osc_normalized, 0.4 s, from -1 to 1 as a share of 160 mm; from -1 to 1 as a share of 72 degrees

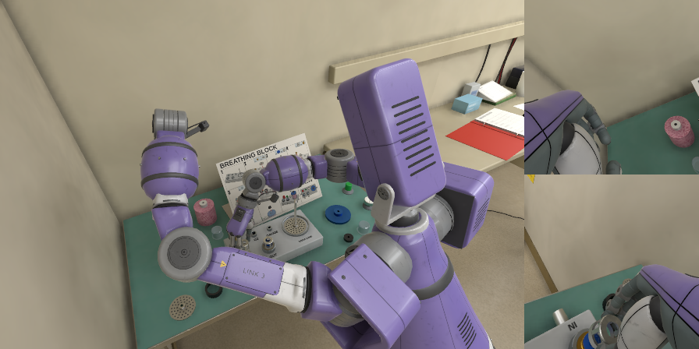R 465 157 130, 0 0 -100, -26 97 0, 25, tips 15 24 124, 24 65 126, 6 65 126, -10 41 64. L 599 263 423, 0 0 -100, -100 0 0, 12, tips 17 -28 106, 17 -66 108, 6 -43 74, -10 -41 66. Base. Camera -94 483 910, 63 -48 -61, -65 -76 -7

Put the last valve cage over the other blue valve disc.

[0.004, 0.003, -0.162, -0.032, -0.047, 0.000, 0.51, 0.000, 0.000, 0.000, 0.000, 0.000, 0.000, 0.000, 0.000, 0.000, 0.000, 0.000, 0.000, 0.000, 0.000, 0.000, 0.000, 0.000, 0.000, 0.74, 0.000, 0.000, 0.000, 0.000, 0.000, 0.000, 0.000, 0.000, 0.000, 0.000, 0.000, 0.000, 0.000, 0.000, 0.000]
